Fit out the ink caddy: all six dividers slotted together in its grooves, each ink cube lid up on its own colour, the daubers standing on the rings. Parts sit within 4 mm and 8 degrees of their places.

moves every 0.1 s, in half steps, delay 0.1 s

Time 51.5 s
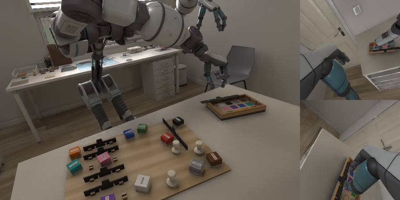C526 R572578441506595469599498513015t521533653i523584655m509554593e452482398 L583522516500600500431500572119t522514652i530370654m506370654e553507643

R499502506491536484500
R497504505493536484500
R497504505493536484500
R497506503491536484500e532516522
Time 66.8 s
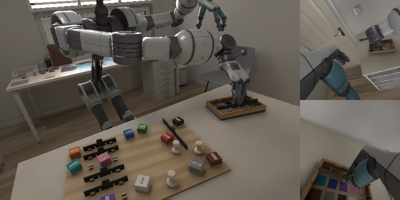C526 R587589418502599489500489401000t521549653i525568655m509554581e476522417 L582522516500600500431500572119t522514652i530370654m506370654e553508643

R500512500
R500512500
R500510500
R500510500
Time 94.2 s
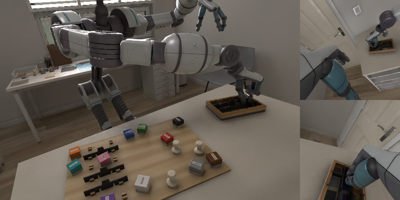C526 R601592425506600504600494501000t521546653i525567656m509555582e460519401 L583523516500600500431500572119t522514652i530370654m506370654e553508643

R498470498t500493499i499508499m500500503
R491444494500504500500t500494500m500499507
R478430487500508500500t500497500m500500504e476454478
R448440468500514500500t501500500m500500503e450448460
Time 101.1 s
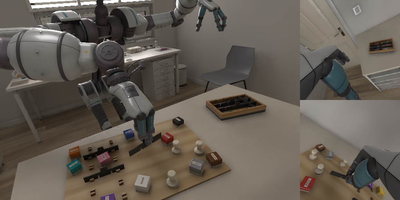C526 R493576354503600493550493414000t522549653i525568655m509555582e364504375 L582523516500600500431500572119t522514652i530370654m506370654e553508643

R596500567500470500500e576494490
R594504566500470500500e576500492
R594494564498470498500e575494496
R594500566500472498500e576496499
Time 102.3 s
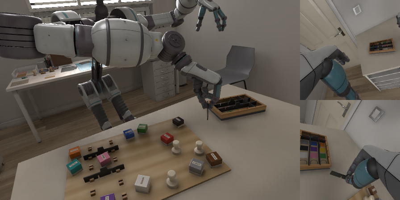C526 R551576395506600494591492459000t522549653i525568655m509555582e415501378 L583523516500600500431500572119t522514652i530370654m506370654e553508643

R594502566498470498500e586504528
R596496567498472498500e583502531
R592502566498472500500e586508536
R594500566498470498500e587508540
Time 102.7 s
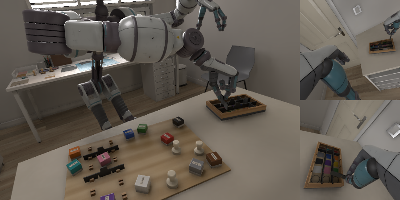C526 R570576409506600495598493479000t522549653i525568655m509555582e434502384 L582523516500600500431500572119t522514652i530370654m506370654e553509643

R592500564498472498500e584508544
R581514557498476498500e577518542
R568520544498480498500
R537526525498488498500
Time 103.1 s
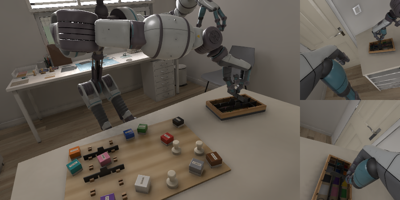C526 R586577421507600495600493496000t522549653i525568655m509555582e447504391 L583523516500600500431500572119t522514652i530370654m506370654e553508643

R513526507
R498518498
R497514497500500500500
R498510500
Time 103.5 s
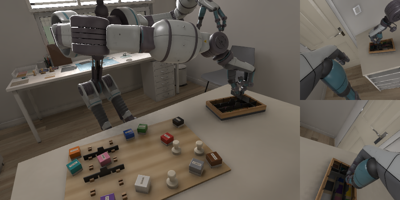C526 R591581424508600495600492502000t522549653i525568655m509555582e451508394 L583523516500600500431500572119t522514652i530370654m506370654e553508643

R500508502
hold
hold
R500500498
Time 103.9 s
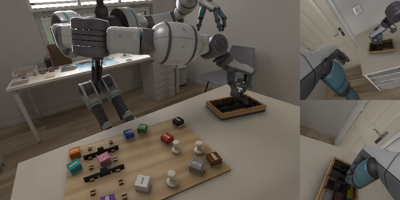C526 R591583424508600495600492502000t522549653i525568655m509555582e451508394 L583523516500600500431500572119t522514652i530370654m506370654e553508643

hold
hold
R500502500500500498500
R498504500
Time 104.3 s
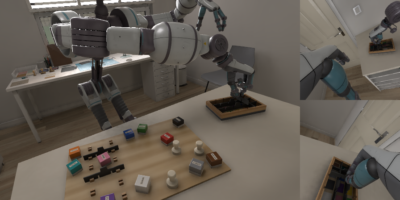C526 R591583424508600495600492502000t522549653i525568655m509555582e451509394 L583523516500600500431500572119t522514652i530370654m506370654e553508643

R498508498501500496500
R498510498501498496500
R498512498
R500512498502500498500
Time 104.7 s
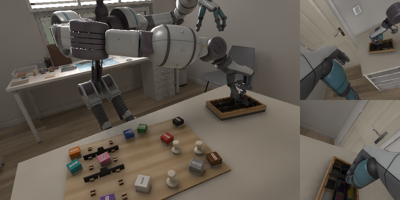C526 R591585423510599496599490502000t522549653i525568655m509555582e450510393 L583523516500600500431500572119t522514652i530370654m506370654e553508643

R500512500
R500510502
R500506502504500501500
R500504500506500501500
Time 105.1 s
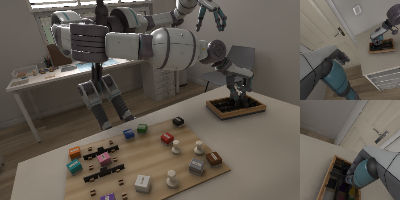C526 R591587423511599497599489502000t522549653i525568655m509555582e450512393 L583523516500600500431500572119t522514652i530370654m506370654e553508643

R501504496506500501500
R501504496506500501500
R501508496506500501500
R500510498
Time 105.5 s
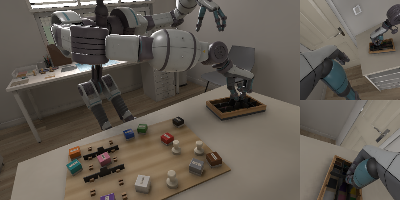C526 R591588423510600501600490502000t522549653i525568655m509555582e450513393 L583523516500600500431500572119t522514652i530370654m506370654e553508643

R500512498e500502500
R500512500e500498500
R500512500
R500510500
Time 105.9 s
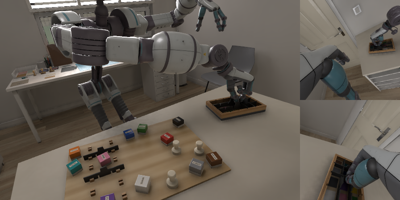C526 R591590423509600502600490501000t522549653i525568655m509555582e450514393 L583523516500600500431500572119t522514652i530370654m506370654e553508643

R500510500
R500510500
R500508500
hold
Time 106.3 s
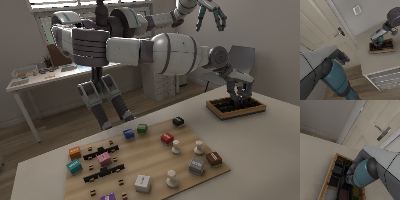C526 R591591423510600502600490501000t522549653i525568655m509555582e450515393 L582522516500600500431500572119t522514652i530370654m506370654e553508643

R500500500
hold
hold
hold
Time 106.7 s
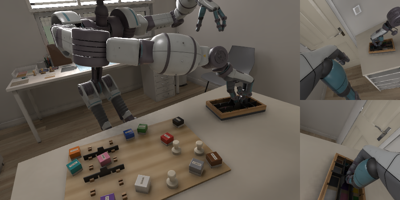C526 R591591423510600502600490501000t522549653i525568655m509555582e450515393 L583523516500600500431500572119t522514652i530370654m506370654e553508643

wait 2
R500502500t501503499i500496499m500500499
R500504500t500501500i500499500m500500499
Rt500499500i500501500m500500501
Rm500500501
Rt500499500i500501500
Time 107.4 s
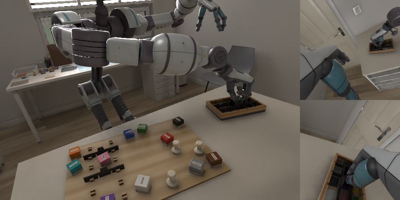C526 R591591423510600502600490501000t521548653i525569655m509555581e450515393 L583522516500600500431500572119t522514652i530370654m506370654e553508643

R500500498t500499500i500501500
R500488500t500496500i499504500
R498472500t500495500
R491446496500502500500m500500502
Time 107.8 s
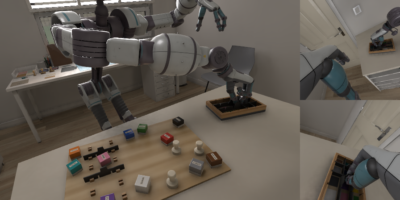C526 R591590423510600502600490501000t521546653i524572655m509555582e450515393 L583523516500600500431500572119t522514652i530370654m506370654e553508643

R478430487500506500500t500499500i501500500m500501504e477454485
R449438470502516500500i500499500m500501505e451448471
R420462455502524502500m499501505
R400488443502528502500i499500500m499499506
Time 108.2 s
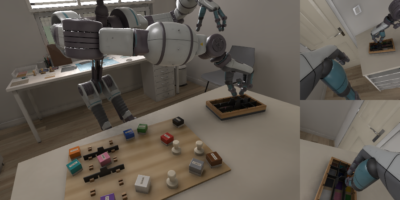C526 R584579419510600502599491494000t521543653i524573655m509555587e440506387 L583523516500600500431500572119t522514652i530370654m506370654e553508643

R399494440502530502500m500499505e407488457
R399502440502530502500m500500502e412486464
R400500443501530504500m500500502
R400498443501530504500
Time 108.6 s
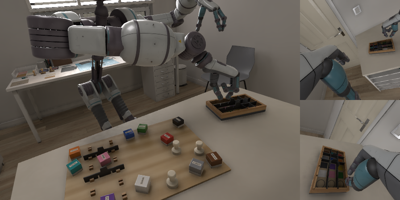C526 R563578407509600500596491473000t521544653i524573655m508555592e421504379 L583522516500600500431500572119t522514652i530370654m506370654e553508643

R398502442501530504500e413496476
R398502442502530502500e414492481
R398500442502530502500e413492485
R398502442501530504500e413500487 Le502504498
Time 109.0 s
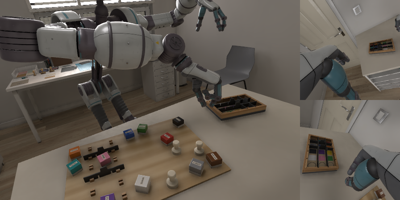C526 R543577395508600499588492454000t521544653i524573655m508554593e403503375 L583523516500600500431500572119t522514652i530370654m506370654e553508643

R401502441499530504500e414500491
R400504443499530504500e415502493 Le503506497
R401498441500530502500e415498497
R396506442502530502500e416506500
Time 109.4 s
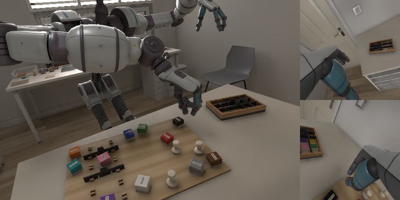C526 R523577383507600498577493436000t521544653i524573655m508554593e385504374 L583523516500600500431500572119t522514652i530370654m506370654e553508643

R401498441502532502500e415500503 Le500502498
R398502442501532504500e419502506
R401496441500530502500e418500510
R398504442500530502500e417504512
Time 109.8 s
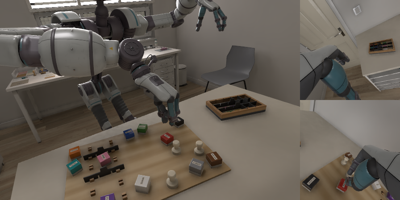C526 R505577373506600497563494423000t521544653i524573655m508554593e371504374 L583522516500600500431500572119t522514652i530370654m506370654e553508643

R401500441500530502500e419504515
R401500441500530502500e422504517
R399502440499530504500e428506519
R399500440498530502500e425506522
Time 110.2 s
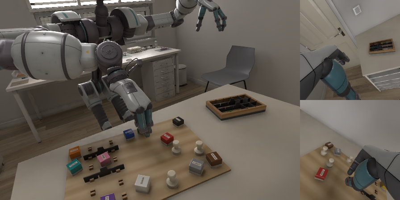C526 R484578361505600496546494411000t521544653i524573655m508554593e354505377 L583523516500600500431500572119t522514652i530370654m506370654e553508643

R400500443498530502500e429504523
R407498446500530502500
R418502453500526502500
R440500464500518502500
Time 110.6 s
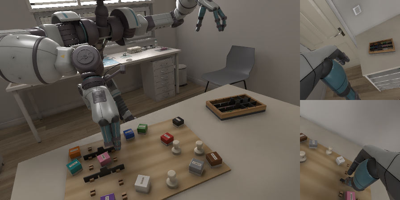C526 R462577348503600494524494403000t521544653i524573655m508554593e337507383 L582523516500600500431500572119t522514652i530370654m506370654e553509643

R462502477500512502500
R484500490
hold
R500500500
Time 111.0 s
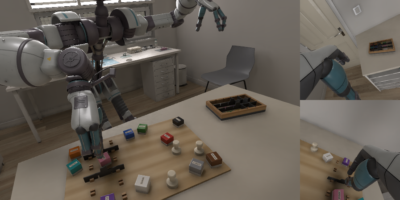C526 R455578344503600494517494402000t521544653i524573655m508554593e334507385 L583523516500600500431500572119t522514652i530370654m506370654e553509643

hold
hold
R503508497
R505520495
R506536493
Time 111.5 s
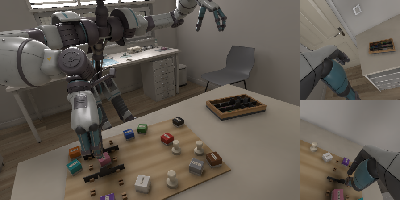C526 R455578344502600494517493402000t521544653i524573655m508554593e334508384 L583522516500600500431500572119t522514652i530370654m506370654e553509643

R506550491
R506554493e516508493
R505550497i500499500e512504494
R500536498t500504500i500495500
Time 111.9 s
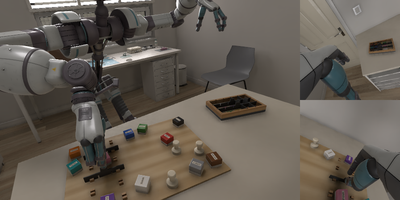C526 R457588342502600494517494402000t521544653i524573655m508554593e338509383 L583522516500600500431500572119t522514652i530370654m506370654e553509643

R498526502
R500510500i501495500
Rt500503500i501495500
R500502500t500499500i500499499
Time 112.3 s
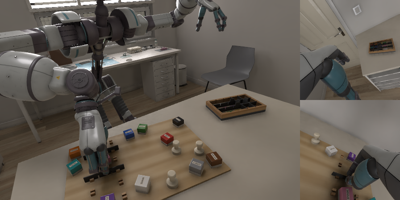C526 R457592342502600494517493402000t521547653i525568655m508554593e338510383 L583522516500600500431500572119t522514652i530370654m506370654e553509643

Rt501502499i501496498m500500498
Rt501505498i501495497m500499496
Ri501495499
Rm500500496
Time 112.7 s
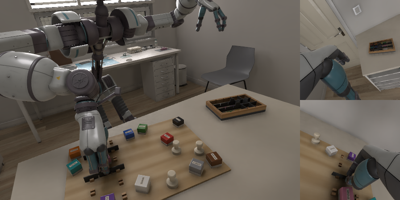C526 R457593342502600494517493402000t522547653i525567654m508554591e338511383 L583523516500600500431500572119t522514652i530370654m506370654e553509643

Rm500500496
Rm500500496
R500494500m500500496
R500482500
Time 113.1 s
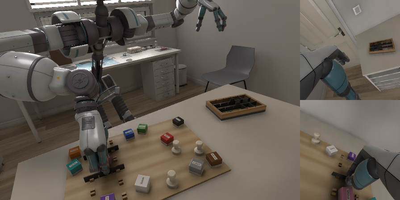C526 R457593342502600494517493402000t522547652i525567655m508554586e338511383 L583523516500600500431500572119t522514652i530370654m506370654e553509643

R502458500m500500497
R507432504500498500500m500501497
R527424516498492500500
R557438537500482500500e531476489
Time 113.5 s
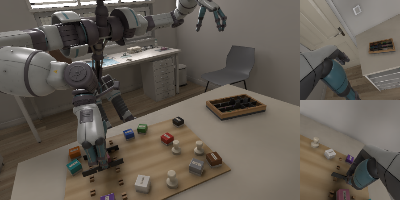C526 R457585342503600494517493402000t522547652i525566655m508554582e337509383 L583523516500600500431500572119t522514652i530370654m506370654e553509643

R584464554500474502500e550480480
R596484558500470502500e563484477
R597498563500468502500e566490478
R597502563500468500500e570494479
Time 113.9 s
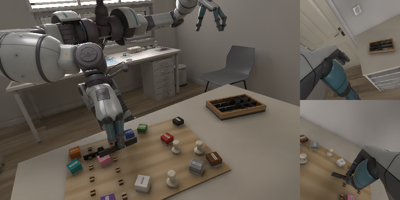C526 R474576353503600493535493407000t522547652i525566655m508555581e349505379 L583523516500600500431500572119t522514652i530370654m506370654e553509643

R597496563500468498500e572492481 Le500498502
R595502562500468500500e573496484
R599494561498468500500e573492486
R596504565500468500500e579496487 Le500500500
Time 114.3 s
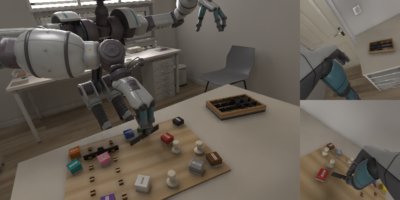C526 R491576364504600494553493415000t522547652i525566655m508555581e360504376 L583522516500600500431500572119t522514652i530370654m506370654e553508643

R597502563500468500500e576496490
R595502562500468500500e579498493 Le500506498
R597496563498468498500e581494496
R594504564500468500500e584500498
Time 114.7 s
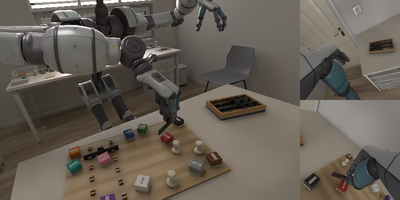C526 R513576379504600494572493431000t522547652i525566655m508555581e382503374 L583523516500600500431500572119t522514652i530370654m506370654e553509642

R599496561498468498500e584496502
R597500561500468498500e587494507
R595504562498468500500e586500509 Le500500502
R597498561498468500500e586502511
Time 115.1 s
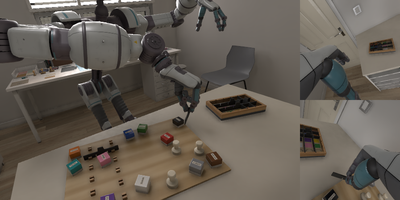C526 R530576390505600494584493447000t522547652i525566655m508555581e395502374 L583523516500600500431500572119t522514652i530370654m506370654e553508643

R594506564498468500500e589502516
R597498561498470498500e586496519 Le500498502
R595500560498470498500e591496525
R595506562500468500500
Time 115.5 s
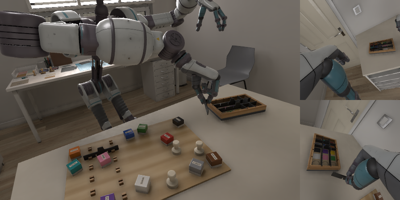C526 R553576404506600494595492469000t522547652i525566655m508555581e418501379 L583523516500600500431500572119t522514652i530370654m506370654e553508643

R597498561498468500500
R595504560498468500500e587508534
R588508557498472498500e580512534
R577516548498476498500e572514535
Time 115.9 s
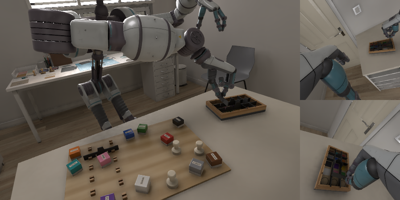C526 R570576416507600495599493489000t522547652i525566655m508555581e432501384 L583523516500600500431500572119t522514652i530370654m506370654e553508643

R554524533500484498500
R526526514500492498500
R503524503
R497516497
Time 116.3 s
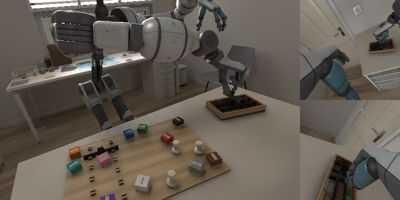C526 R581581423508600495600492502000t522547652i525566655m508555581e443505389 L583523516500600500431500572119t522514652i530370654m506370654e553508643

R497510497
R498508500
R500506500
hold
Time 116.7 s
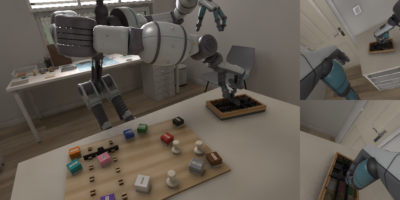C526 R581583423508600495600492501000t522547652i525566655m508555581e443506389 L583522516500600500431500572119t522514652i530370654m506370654e553508643

Rt502505499
hold
hold
R500502500
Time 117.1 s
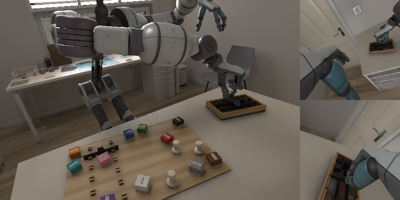C526 R581583423508600495600492501000t522547653i525567655m508555581e443507389 L583523516500600500431500572119t522514652i530370654m506370654e553508643

R500504500500500498500
R500506498501500494500
R500506498502500492500
R500508500501500494500
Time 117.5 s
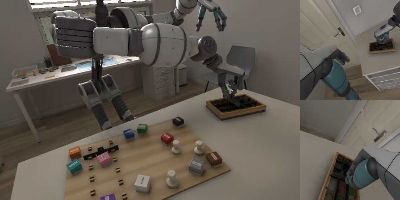C526 R581584423510599496599490501000t522548653i525567655m508555581e442507389 L583523516500600500431500572119t522514652i530370654m506370654e553508643

R500510502501500496500
R502510500501500496500
R500510500
R500510500
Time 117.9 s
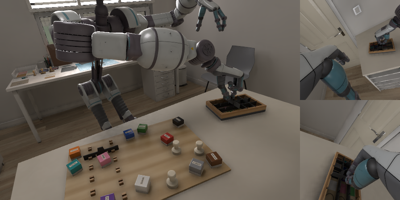C526 R581585423514599496599486501000t522548653i525567655m508555581e441510388 L583523516500600500431500572119t522514652i530370654m506370654e553508643

R500508502502500500500
R500506500504500501500
R500506500506500501500
R500506498508500502500
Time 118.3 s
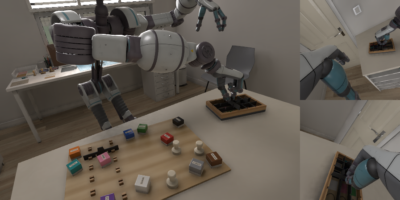C526 R581587423514599498599486501000t522548653i525567655m508555581e441511388 L583523516500600500431500572119t522514652i530370654m506370654e553508643

R500506498506500501500e504498501
R500498502498500500500e500498500
hold
hold
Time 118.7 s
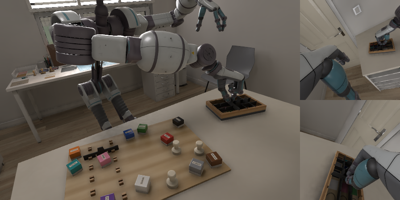C526 R581587423513599500599487501000t522548653i525567655m508555581e441512388 L583523516500600500431500572119t522514652i530370654m506370654e553508643

hold
R500502500
hold
R500498500
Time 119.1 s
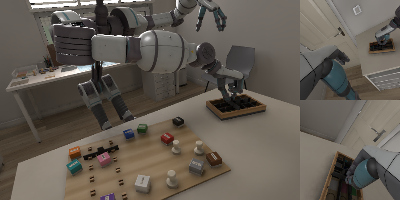C526 R581587423513599499599487501000t522548653i525567655m508555581e441512388 L583523516500600500431500572119t522514652i530370654m506370654e553508643

R500488502
R500480502
R500480502496500499500
R500486500492500498500
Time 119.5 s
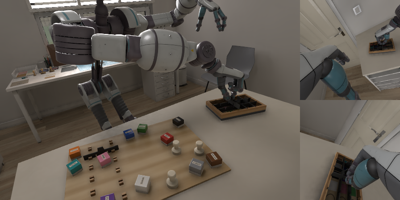C526 R581585423513599499599487501000t522548653i525567655m508555581e440510387 L583523516500600500431500572119t522514652i530370654m506370654e553508643

R500494502490500498500
R500498500492500498500
hold
hold
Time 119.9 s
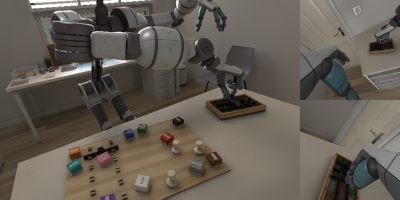C526 R581583423515599494599485502000t522548653i525567655m508555581e441510388 L583523516500600500431500572119t522514652i530370654m506370654e553508643

hold
hold
R502504500502500502500
R502508498501498504500
R504510499503498505500
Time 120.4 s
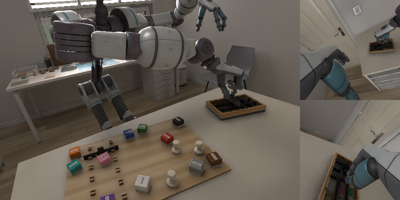C526 R581584423514599494599486502000t522548653i525567655m508555581e441510388 L583522516500600500431500572119t522514652i530370654m506370654e553508643

R504510499503498503500
R502512500
R500512500
R498510502
